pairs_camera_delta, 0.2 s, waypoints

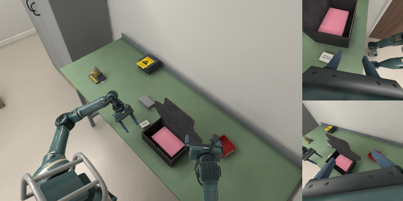R 211 162 871, 12 -32 94, 99 8 -10, 110. L -112 152 1210, 49 83 28, -74 56 -36, 62. Base. Camera 1136, 0 -61 -79

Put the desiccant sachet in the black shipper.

R: position x=+0 y=+0 z=+0 | L: position x=-10 y=-2 z=+12 rotation rx=-6.9 ry=+3.2 rz=-1.3 | base forward=+0 left=+0 turn_left=+0.0
